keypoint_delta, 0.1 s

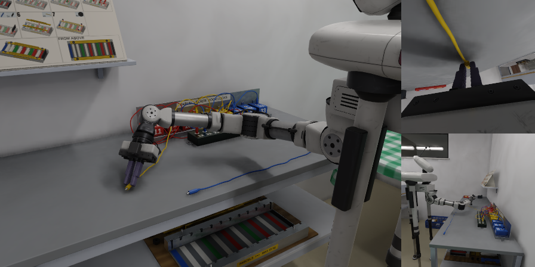R -214 486 850, -21 71 -67, 96 0 -30, 11. Base. Camera 511, 0 36 93, 100 0 0

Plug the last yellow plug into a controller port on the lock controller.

R499459497514510508494511515
